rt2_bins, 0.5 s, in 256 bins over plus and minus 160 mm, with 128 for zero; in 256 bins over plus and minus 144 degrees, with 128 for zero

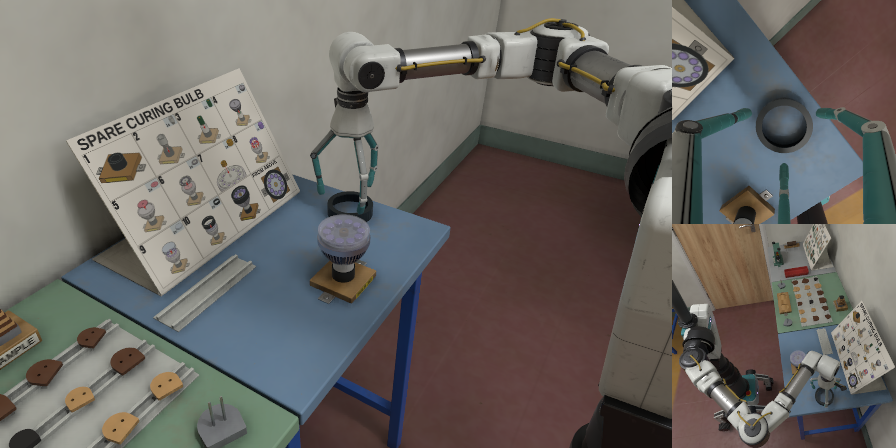R 605 -296 51, 0 0 -100, -93 -36 0, 111, tips 0 -62 200, 54 31 200, -53 31 200. Base. Camera 100 528 644, 45 -69 -57, -83 -55 0

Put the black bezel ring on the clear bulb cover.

0 128 127 106 128 128 128 100 128 131 128 125 127 128 131 127 128 128 128 128
